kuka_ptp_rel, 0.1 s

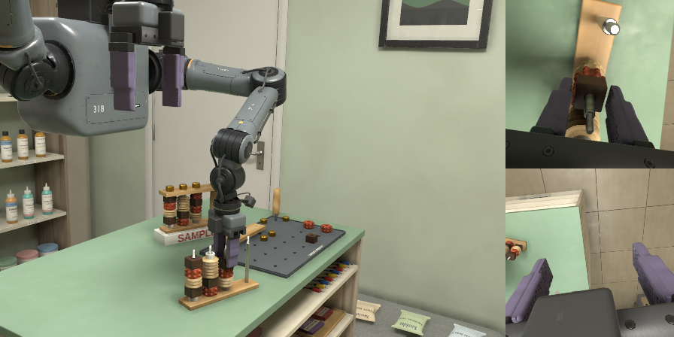R joints -30 147 25 79 -81 49 111, 511 -428 515, 0 0 -100, 0 -100 0, 94. L joints 88 12 -118 101 -63 -8 64, 389 37 95, 0 0 -100, 91 -41 0, 39. Torso joints 659. Base. Camera 926 -977 563, -41 89 -20, 90 43 4

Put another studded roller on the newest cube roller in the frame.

L: PTP_REL {A1 1.44, A2 0.58, A3 1.14, A4 1.57, A5 -1.33, A6 0.93, A7 0.94}
L: GRIP(45.0)
